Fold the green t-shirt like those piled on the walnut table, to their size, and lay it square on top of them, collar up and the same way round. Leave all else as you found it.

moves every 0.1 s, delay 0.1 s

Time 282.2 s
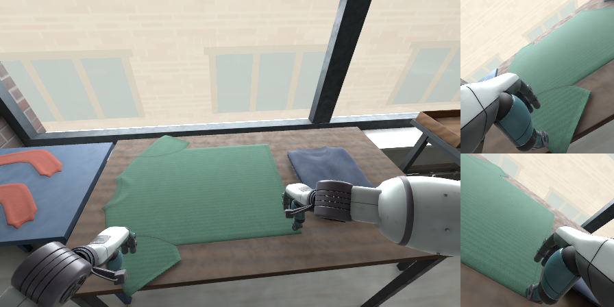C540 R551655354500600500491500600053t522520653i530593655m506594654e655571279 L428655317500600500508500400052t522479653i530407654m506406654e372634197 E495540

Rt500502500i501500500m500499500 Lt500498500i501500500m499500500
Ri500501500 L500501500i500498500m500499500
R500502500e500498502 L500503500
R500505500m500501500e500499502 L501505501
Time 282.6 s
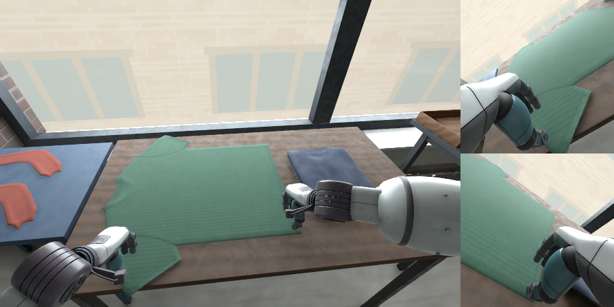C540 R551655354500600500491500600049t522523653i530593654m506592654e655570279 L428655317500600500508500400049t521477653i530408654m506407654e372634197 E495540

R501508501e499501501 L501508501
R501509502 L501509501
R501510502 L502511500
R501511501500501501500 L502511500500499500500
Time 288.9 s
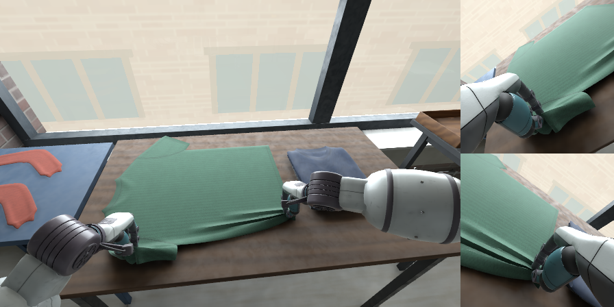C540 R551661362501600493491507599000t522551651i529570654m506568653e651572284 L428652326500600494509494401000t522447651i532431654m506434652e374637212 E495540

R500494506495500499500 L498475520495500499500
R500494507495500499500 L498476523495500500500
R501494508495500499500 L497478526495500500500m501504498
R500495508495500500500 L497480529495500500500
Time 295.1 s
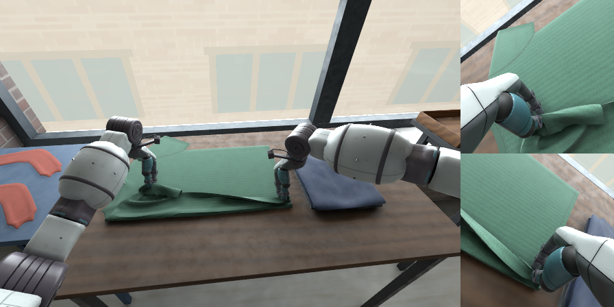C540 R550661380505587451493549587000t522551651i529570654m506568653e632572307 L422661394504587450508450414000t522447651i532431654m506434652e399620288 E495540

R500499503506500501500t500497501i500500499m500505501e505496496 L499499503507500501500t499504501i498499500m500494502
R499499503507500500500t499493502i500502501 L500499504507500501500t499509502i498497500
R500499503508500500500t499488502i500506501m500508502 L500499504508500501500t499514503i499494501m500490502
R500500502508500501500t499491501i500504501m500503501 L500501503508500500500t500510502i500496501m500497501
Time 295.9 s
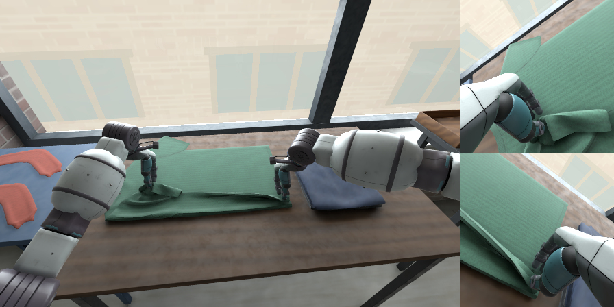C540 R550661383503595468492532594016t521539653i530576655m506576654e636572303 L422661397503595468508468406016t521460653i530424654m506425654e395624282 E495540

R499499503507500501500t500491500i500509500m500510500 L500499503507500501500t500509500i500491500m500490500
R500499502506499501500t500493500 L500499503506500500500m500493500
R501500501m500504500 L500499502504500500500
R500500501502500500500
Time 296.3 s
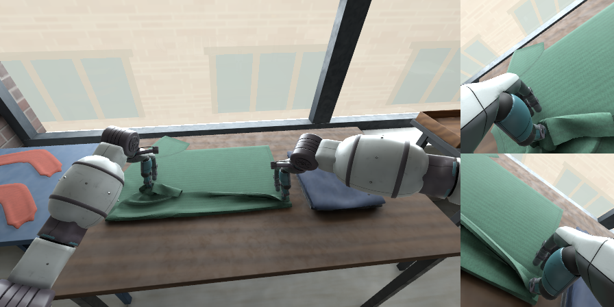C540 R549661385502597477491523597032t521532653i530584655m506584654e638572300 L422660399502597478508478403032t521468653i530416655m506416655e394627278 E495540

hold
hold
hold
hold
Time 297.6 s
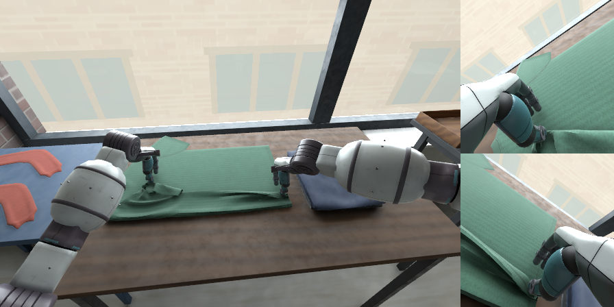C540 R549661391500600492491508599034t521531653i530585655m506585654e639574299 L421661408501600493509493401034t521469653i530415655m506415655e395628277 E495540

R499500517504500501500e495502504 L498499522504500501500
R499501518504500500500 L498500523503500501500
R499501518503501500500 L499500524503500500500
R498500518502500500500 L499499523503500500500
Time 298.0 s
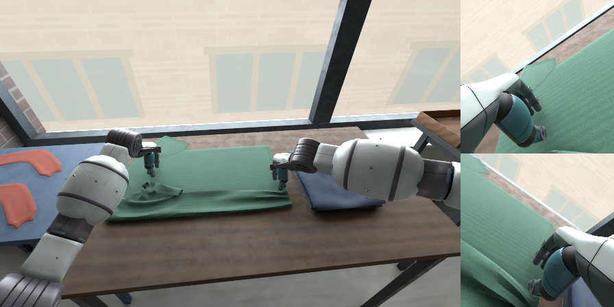C540 R548661398500600498491502600034t521531653i530585655m506585654e637575301 L420661417500600497509497400034t521469653i530415655m506415655e398626282 E495540

R498500518 L499499522
R498495517501500500500 L499497521
R499492516 L499493519
R499490514 L498491516
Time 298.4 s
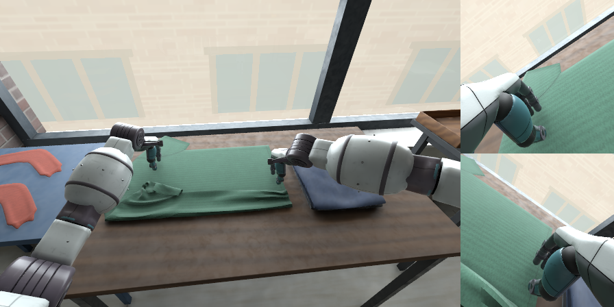C540 R548660405500600499491501600034t521531653i530585655m506585654e633576304 L420660426500600499509499400034t521469653i530415655m506415655e402622289 E495540

R499490512 L498488514
R500492507 L499492509
R500497503
hold
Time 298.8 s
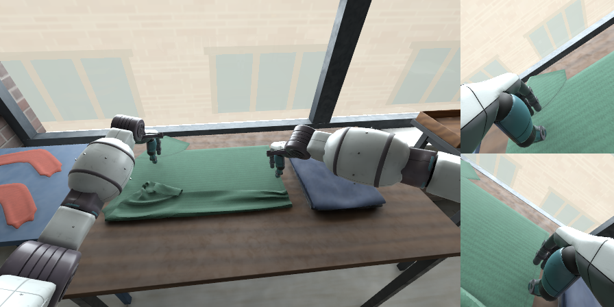C540 R547656410500600499491501600034t521531653i530585655m506585654e632574306 L419656432500600500509500400034t521469653i530415655m506415655e404617294 E495540

hold
R500498497 L501497496500503500500t500501500m500499500
R500498494499500500500e503495499 L502496491500506500500e489501493
R500497491498500500500 L503494486500509500500t500502500i500498500m500498500
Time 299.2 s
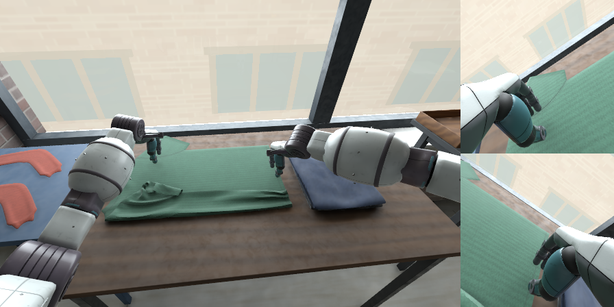C540 R547656410500600499491501600034t521531653i530585655m506585654e632574306 L419656431500600500507500400034t521469653i530415655m506415655e404618293 E495540

R500495490498500500500 L503494484500511500500t500501500i500499500m500499500
R500495489497500500500 L503493482500513500500t500503500i500497500m500498500
R501495488497500499500 L503493480500515500500t500501500i500499500m500499500
R501496486497500499500 L504493478500516499500t500503500i500497500m500497500
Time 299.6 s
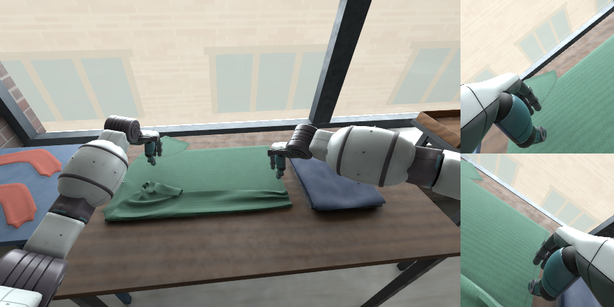C540 R547655406500600497491503600034t521531653i530585655m506585654e633573305 L421654425499600500492500400037t521471653i530413655m506413655e398619289 E495540

R500496485496500500500 L505494476499517499500t501501500i500499500m500499500
R500496484496500500500 L504493474499518499500t501503500i500497500m500497500
R501496483496500500500 L505495473499519499500t500501500i500499500m500499500
R501498482496500499500 L505497472499520499500t500503500i500497500m500497500
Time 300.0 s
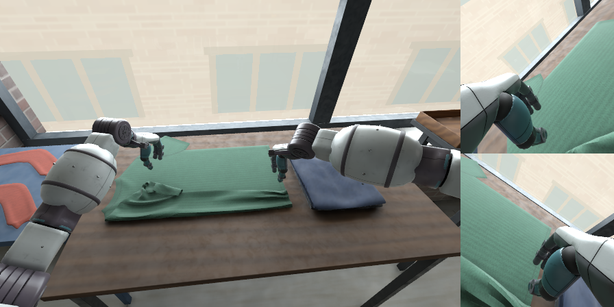C540 R548653400500600492491508599034t521531653i530585655m506585654e636571303 L423651416499600501469501405042t521473653i530411655m506411655e391620283 E495540

R501499482495500499500e504494497 L505498471499520500500t500501500i500499500m500499500
R500500482495500500500e504494497 L504499471499521500500t500503500i500498500m500498500
R501500483496500500500 L504501471499521499500t500501500
R501502482496500500500 L504502471499520499500t500503500i500498500m500497500
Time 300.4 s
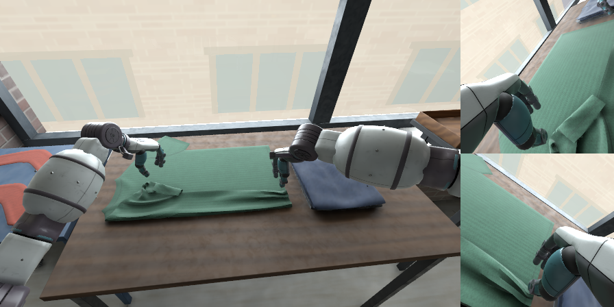C540 R548652393501599486492514599034t521531653i530585655m506585654e638570302 L425650404499600501444500417046t521475653i530409655m506409655e384620277 E495540

R501502483496500499500 L504503472499519499500t500501500i500499500m500499500
R501503483496500499500 L504504473499519499500t500503500i500497500m500498500
R501504484496500500500 L504505475499518499500t500501500i500499500
R501504486496500500500 L503506476499517500500t500503500i500497500m500497500
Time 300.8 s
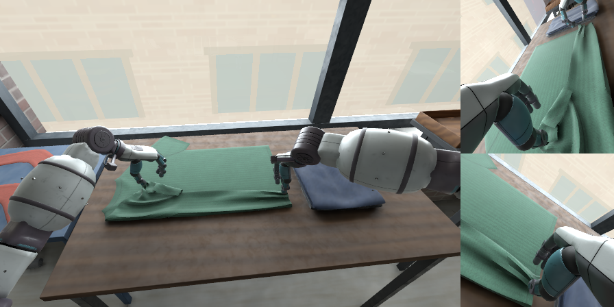C540 R548653385502598481492519598034t521531653i530585655m506585654e640570300 L426651393500600501423501436050t521477653i530407655m506406655e380620272 E495540

R501503487497500500500 L503506478499516500500t500501500i500499500m500499500
R500504488497500500500 L502506480499514500500t500503500i500497500m500498500
R501504489 L502505483499512500500t500501500i500499500
R500503491498500499500 L502505485499510500500t500503500i500497500m500497500
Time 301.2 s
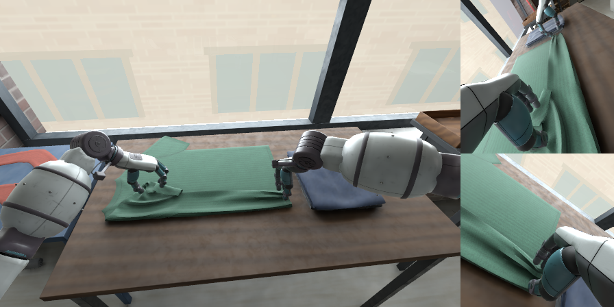C540 R549655379502597477492523597034t521531653i530585655m506585654e641570298 L428654383500600501411501455054t521479653i530404655m506404655e377620268 E495540

R500503492498500499500e501497500 L502504488499508499500
L500503493499505499500
L500501498499502500500
R500500500
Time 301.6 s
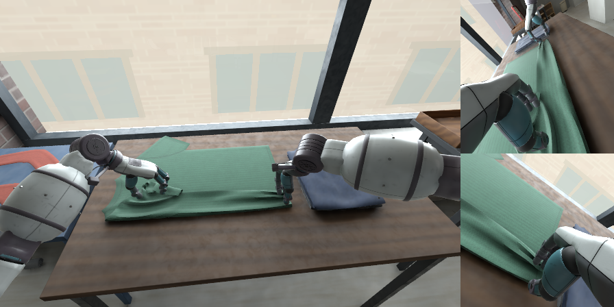C540 R549656376502597475492525596034t521531653i530585655m506585654e642570298 L428655378501600501406501465060t521482653i530402655m506402655e376621267 E495540

hold
R500501500 L500501500
R500503500 L500505500
R500505501 L500510501
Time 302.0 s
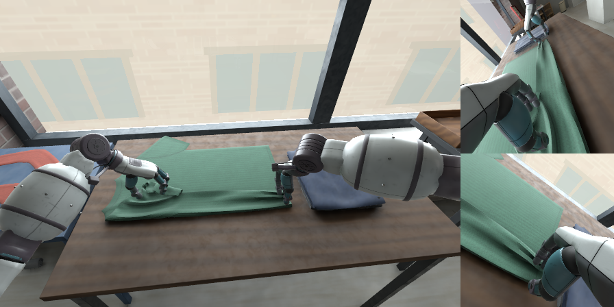C540 R549656376502597475492525596034t521531653i530585655m506585654e642570298 L428655378500600500406500466060t521482653i530402655m506401655e376620267 E495540

R500507502 L500513502
R500507503499499501500 L500512504
R500507503 L500511505
R501506504 L501509507
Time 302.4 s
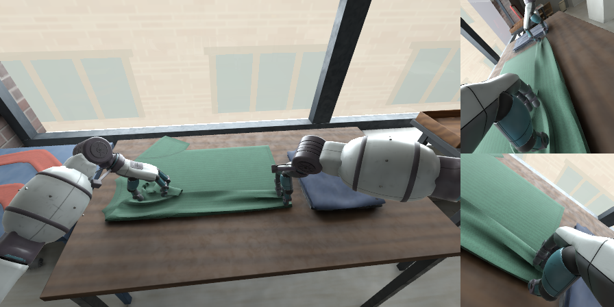C540 R549659377502597474491526596034t521531653i530585655m506585654e641571298 L428660379500600500406500466060t521482653i530402655m506401655e378622267 E495540

R500506505 L501506509
R500505506 L501504512
R499504507 L501502513
R500502508 L502500513
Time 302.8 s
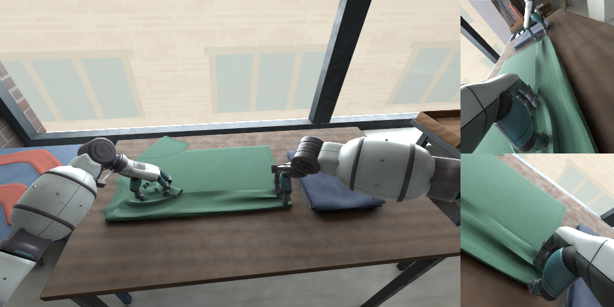C540 R549661379502596474491526596034t521531653i530585655m506585654e640572299 L429663383500600500406500466060t521482653i530402655m506401655e380622270 E495540

R499500507 L502499512
R499500507 L501500510
L501500507
hold
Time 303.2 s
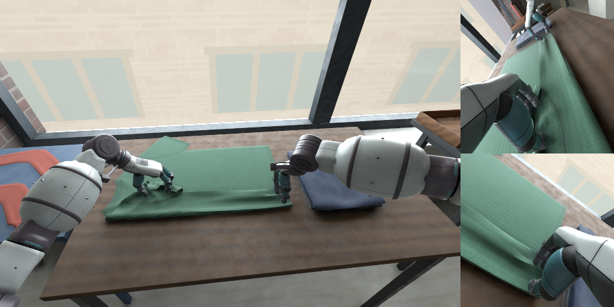C540 R548661381502596474491526596034t521531653i530585655m506585654e638572300 L429663388500600500406500466060t521482653i530402655m506401655e382620274 E495540

hold
hold
hold
hold
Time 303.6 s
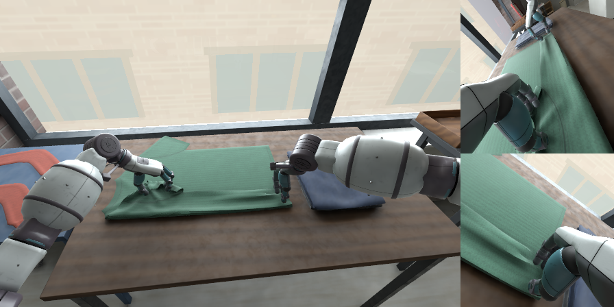C540 R548661382502597474491526596034t521531653i530585655m506585654e638572301 L429663388500600500406500466060t521482653i530402655m506401655e383620275 E495540

R500500502500501499500 L500498499499500502500
R500499504 L500496499498500504500
R499499507 L501496503
R500500508 L502498507
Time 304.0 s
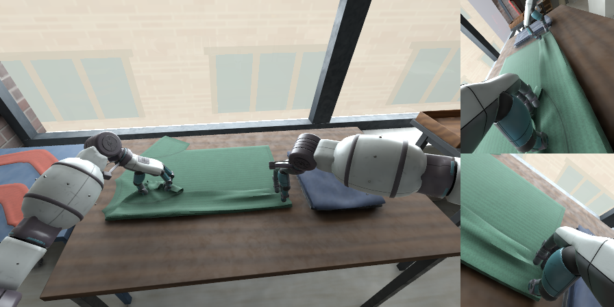C540 R548661383502597474492526596034t521531653i530585655m506585654e638572301 L429662388497600499406496466060t521482653i530402655m506401655e382620276 E495540

R499500510 L502499511
R499500511 L502500514
R499500511e495498506 L502501516
R499500511e495497506 L502501517
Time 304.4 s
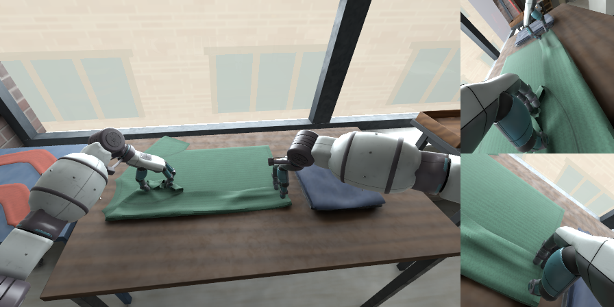C540 R548661387502596474492526596034t521531653i530585655m506585654e636573303 L430662393497600498406496466060t521482653i530402655m506401655e385618279 E495540

R499498511501500500500 L502500516
R499498509 L502501514
R500499506 L502500509
hold
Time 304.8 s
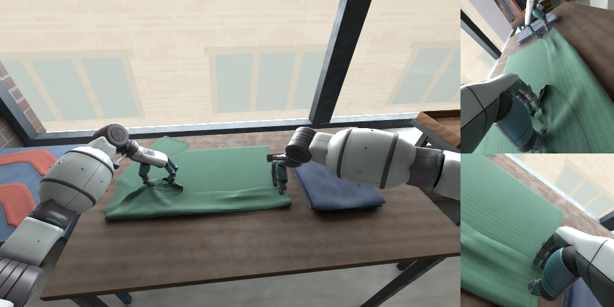C540 R548661391502597474492526596034t521531653i530585655m506585654e634572305 L431662399497600498406496466060t521482653i530402655m506401655e389616285 E495540

hold
hold
hold
hold
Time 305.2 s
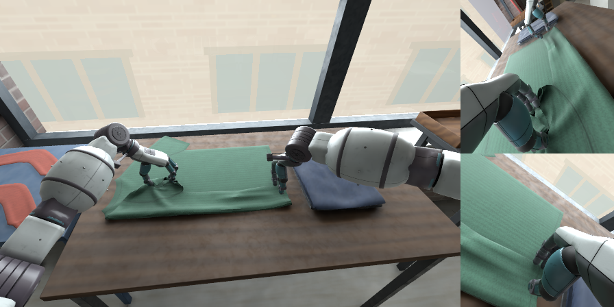C540 R548661391502597475492526596034t521531653i530585655m506585654e633572305 L431662399497600498406496466060t521482653i530402655m506401655e389615286 E495540

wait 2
R499495504502500500500 L499500507
R499490509503500501500 L499500515
R499488515504500501500 L500500521501501500500
R499491518505500501500 L500501522
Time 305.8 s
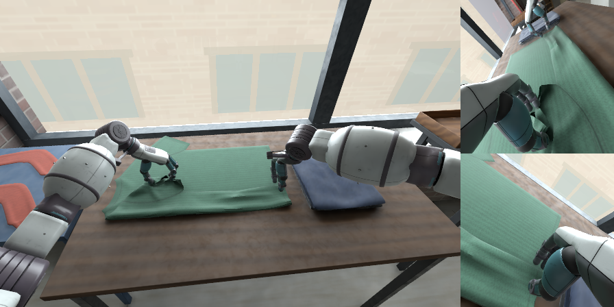C540 R548658394502597477492523597034t521531653i530585655m506585654e634572306 L431661403497600499406497466060t521482653i530402655m506401655e391614289 E495540

R498492521505500500500 L499501523
R498493525505500500500 L497499524
R497494528505500501500e491498509 L498499526
R498495530506500501500 L497500527
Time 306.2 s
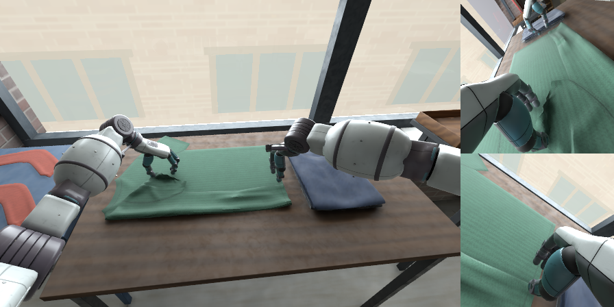C540 R547655403501599484492516598034t521531653i530585655m506585654e631572308 L430662413497600499406497467060t521482653i530402655m506401655e397609297 E495540

R498495533506500500500 L499500525
R498496534506500500500 L498499523
R497498534505500500500 L498498519501498500500
R498499532505500500500e484501512 L498497516501497500500
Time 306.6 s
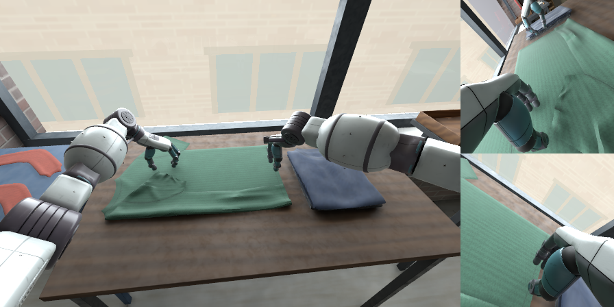C540 R545653417501600491491509599034t521531653i530585655m506585654e626572312 L429661423497600499406497467060t521482653i530402655m506401655e405600307 E495540

R497499532505500501500e484500512 L496495514501496500500
R498499531505500501500 L496493513501495500500
R498500528504500500500 L495492511501493499500
R499500526503500500500 L495491509501492499500
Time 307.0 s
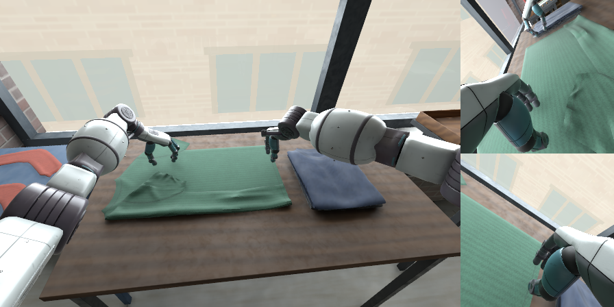C540 R545653430500600496491504600034t521531653i530585655m506585654e619572317 L428659428498600499408498460060t521482653i530402655m506401655e409594312 E495540

R498500524503500500500 L494489507501492499500
R498500521 L495490505501493499500
R498500512502500500500 L497494502
R500500505
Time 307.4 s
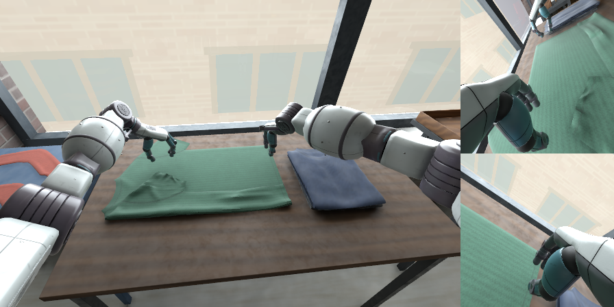C540 R544653440500600499491501600034t521531653i530585655m506585654e612574321 L426655431500600500413500451060t521482653i530402655m506401655e407594311 E495540

L501500500500499500500
hold
hold
hold
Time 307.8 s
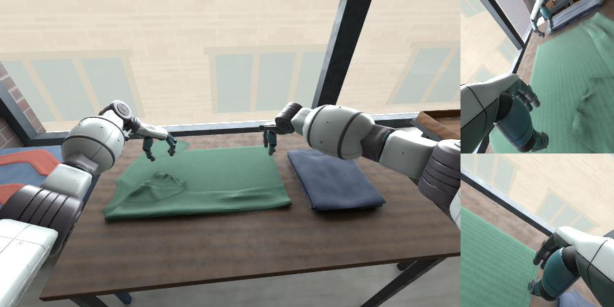C540 R544653440500600500491500600034t521531653i530585655m506585654e611574321 L426655431500600500413500450060t521482653i530402655m506401655e406595311 E495540

R500500499 B501500500
R501500497 B503501500
R502500495 L500500500 B505501500
R502501494 B506502500
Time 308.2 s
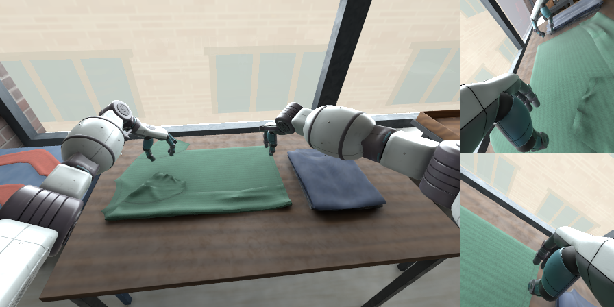C540 R544652440500600500491500600034t521531653i530585655m506585654e612574321 L426655431500600501413500450060t521482653i530402655m506401655e406595311 E495540

R502501493 B508502500
R504501490e509496495 B510502500
R504500489 B512503500
R504500488 B513503501
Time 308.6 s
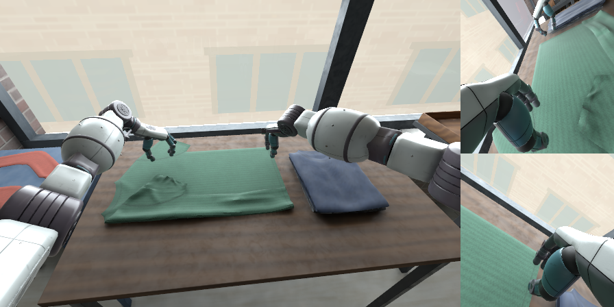C540 R546653436500600500491500600034t521531653i530585655m506585654e615574319 L426655431500600500413500450060t521482653i530402655m506401655e407595310 E495540

R505502487 B514504501
R505500486 B515504501
R505499485 B516504500
R506500485 B516504500
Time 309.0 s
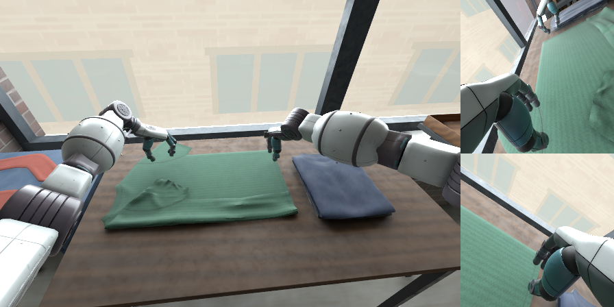C540 R547653430500600500491500600034t521531653i530585655m506585654e620573315 L426655431500600500413500450060t521482653i530402655m506401655e407595310 E495540

R507501485 B516504500
R506500484 B516504500
R505500484 B517504500
R505500485 B516504501
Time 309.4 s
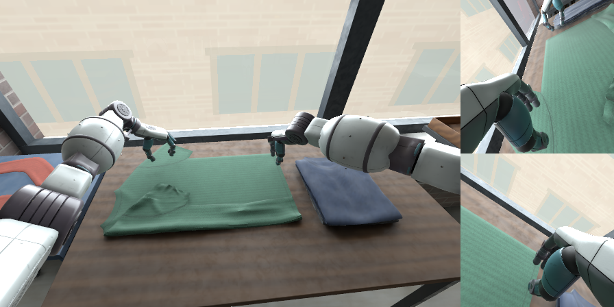C540 R550653424500600501491499600034t521531653i530585655m506585654e626573311 L426655431500600500413500450060t521482653i530402655m506401655e407595310 E495540

R505501486e511496493 B515504501
R504500486 B514504501
R505499487 B514503500
R505499488 B512503500
